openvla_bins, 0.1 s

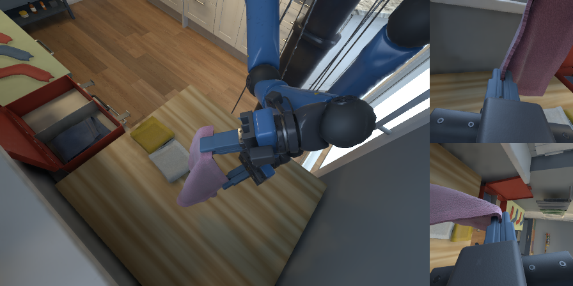R -13 6 357, -94 17 29, -34 -43 -84, 3. L 28 104 498, -86 45 -22, -50 -78 37, 5. Base. Camera 1483, 12 -46 -88

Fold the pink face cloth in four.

129 127 132 129 127 122 0 132 129 128 122 135 126 0 128 128 128
